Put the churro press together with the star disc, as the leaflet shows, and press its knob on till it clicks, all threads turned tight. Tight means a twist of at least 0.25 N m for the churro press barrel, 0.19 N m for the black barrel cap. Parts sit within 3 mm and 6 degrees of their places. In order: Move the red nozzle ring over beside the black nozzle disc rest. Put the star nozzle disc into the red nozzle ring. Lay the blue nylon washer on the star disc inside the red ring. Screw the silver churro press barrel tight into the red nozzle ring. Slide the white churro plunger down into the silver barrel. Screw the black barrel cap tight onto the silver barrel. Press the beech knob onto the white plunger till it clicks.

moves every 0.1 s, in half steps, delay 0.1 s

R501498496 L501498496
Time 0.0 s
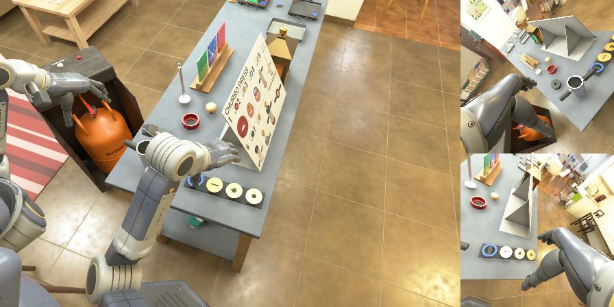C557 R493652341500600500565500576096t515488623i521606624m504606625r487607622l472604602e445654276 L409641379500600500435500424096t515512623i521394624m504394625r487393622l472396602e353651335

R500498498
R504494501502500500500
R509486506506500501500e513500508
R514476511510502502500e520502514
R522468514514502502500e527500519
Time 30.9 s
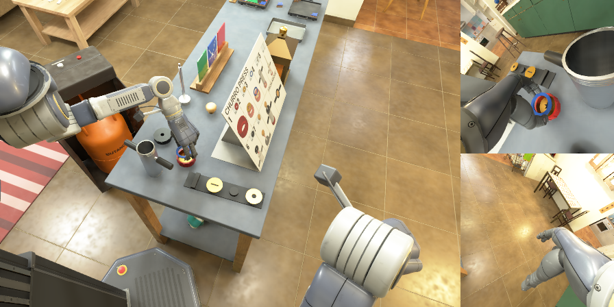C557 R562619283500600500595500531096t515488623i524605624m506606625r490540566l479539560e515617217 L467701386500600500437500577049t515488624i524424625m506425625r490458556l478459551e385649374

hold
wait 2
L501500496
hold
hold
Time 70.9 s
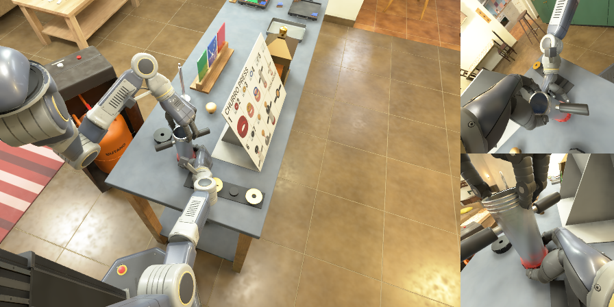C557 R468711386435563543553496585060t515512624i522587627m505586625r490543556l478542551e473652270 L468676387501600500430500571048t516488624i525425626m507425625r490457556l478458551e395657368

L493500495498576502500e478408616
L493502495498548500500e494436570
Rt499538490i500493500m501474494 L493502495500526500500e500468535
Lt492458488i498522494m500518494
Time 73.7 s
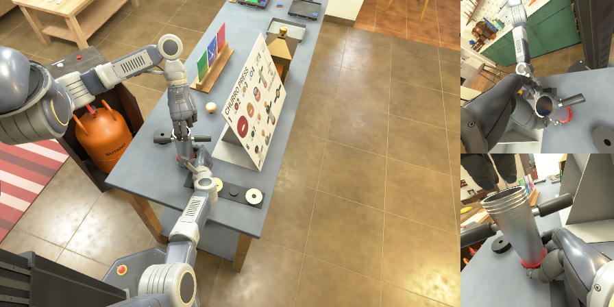C557 R468711386435563543553497585059t514512624i524587628m507586626r490543556l478542551e473652271 L467667387500600499474501597063t516492624i523415626m506414625r490459563l478461557e395637391

L493472554500440500500r500500502
L491476578500426500500
L488478595500418500500r500501501l500500501e470502485
Rt500536491 L486480607502414500500r500501501e476500488
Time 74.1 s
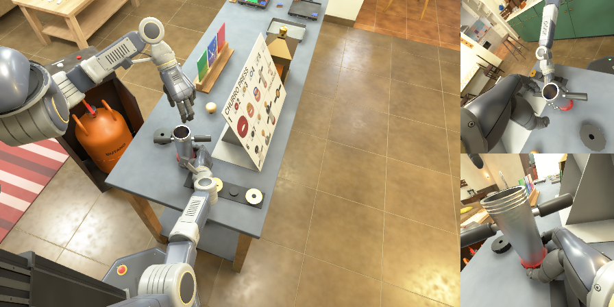C557 R468711386435563543553497585059t514512624i524587628m507586626r490543556l478542551e473652271 L465661401500600499432501573062t516492624i523415626m506414625r490459565l479461559e389636389

L487480613502414502500e481494495
L486480615500414500500e487490502
L486482615502414500500e491490505
L486484615502414500500e497488508
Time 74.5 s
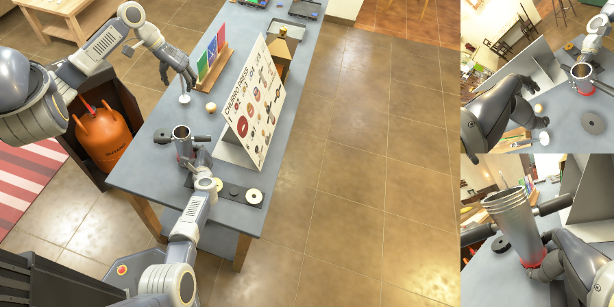C557 R468711386435563543553497585059t515512624i524587628m507586626r490543556l478542551e473652270 L462657430500600499400500508062t516492624i523415626m506414625r490460566l479461559e384635388

L487486609502412500500e502486511
L488490604502414502500e508488514
L491496586502422500500
Rt501536491i498491500 L495502564504432501500
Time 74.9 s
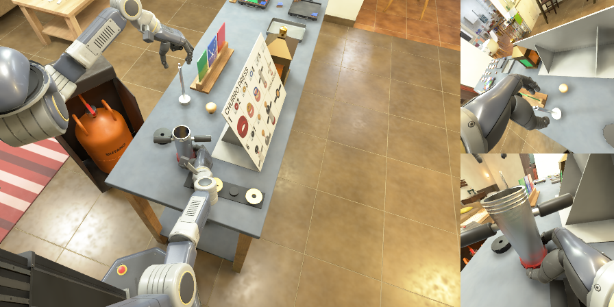C557 R468711386435563543553497585059t515512624i524587628m507586626r490543556l478542551e473652270 L459655453501600498415500448062t516492624i523415626m506414625r490460566l479461559e385632391

L495506540504446503500
L497508518502462500500
L499506504502480500500
L500502498502492500500
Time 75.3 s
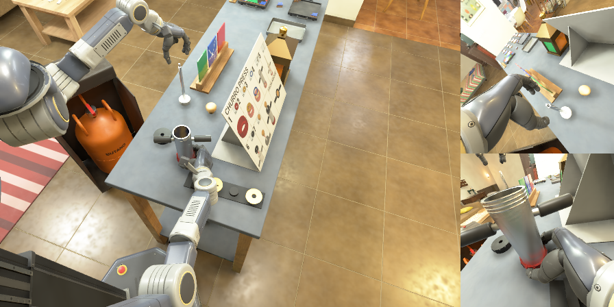C557 R468711386435563543553497585059t515512624i523587628m507586626r490543556l478542551e473652270 L459657459501600499434500425062t516492624i523415626m506414625r490460566l479461559e386632391

hold
hold
hold
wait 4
L501512496t499495500i500504500m500505500
